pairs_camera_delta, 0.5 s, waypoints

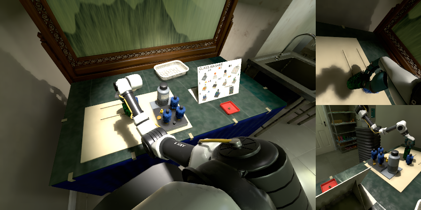R -215 -27 768, 0 65 76, -81 -45 38, 18, tips 15 30 125, 23 64 126, 7 63 126, -10 41 66, -21 40 59. Base. Head -32 49. Camera 745, 1 -65 -76

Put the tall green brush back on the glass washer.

position x=+0 y=+4 z=+3 grip=-18 thumb thumb_x=+2 thumb_y=+21 thumb_z=-8 index index_x=-1 index_y=-11 index_z=-4 middle middle_x=-1 middle_y=-11 middle_z=-5 ring ring_x=+0 ring_y=+0 ring_z=-5 little little_x=+0 little_y=+0 little_z=-3 | base forward=+0 left=+0 turn_left=+0.0 | head pan=+0.1 tilt=+0.0
